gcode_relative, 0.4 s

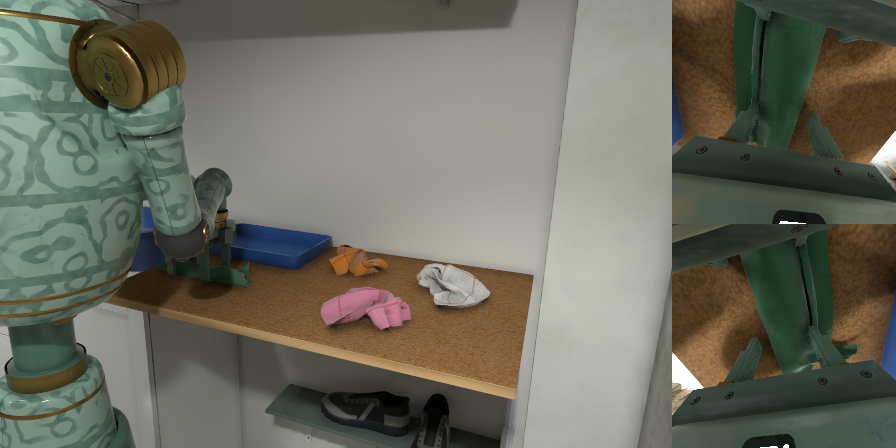R 415 -43 24, 0 1 -100, 100 0 0, 66. L 414 62 22, 0 -1 -100, -100 0 0, 66. Base. Camera -486 -799 440, 87 42 -25, 43 -90 1

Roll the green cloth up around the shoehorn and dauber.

T1 G91 G1 X-0.1 Y-0.1 Z-2.9
T2 G91 G1 X0.3 Y0.1 Z-2.2
